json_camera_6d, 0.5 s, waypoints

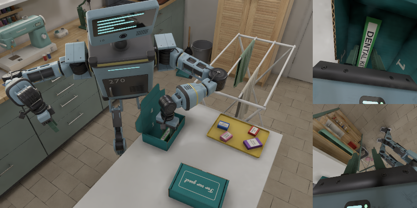R -496 112 1193, 27 70 66, -47 -50 72, 38. L 61 157 1316, 3 75 66, -87 -30 39, 35. Base. Camera 998, -4 -75 -66
{"right": {"position": [-0.496, 0.112, 1.193], "rotation": [-0.838, 0.510, -0.193, -0.473, -0.504, 0.722], "gripper": 0.038}, "left": {"position": [0.061, 0.157, 1.316], "rotation": [-0.495, 0.584, -0.644, -0.868, -0.305, 0.392], "gripper": 0.035}, "base": [0.000, 0.000, 0.000]}

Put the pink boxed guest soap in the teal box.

{"right": {"position": [-0.496, 0.112, 1.193], "rotation": [-0.838, 0.510, -0.193, -0.473, -0.504, 0.722], "gripper": 0.038}, "left": {"position": [0.068, 0.108, 1.269], "rotation": [-0.496, 0.583, -0.644, -0.868, -0.305, 0.392], "gripper": 0.034}, "base": [0.000, 0.000, 0.000]}
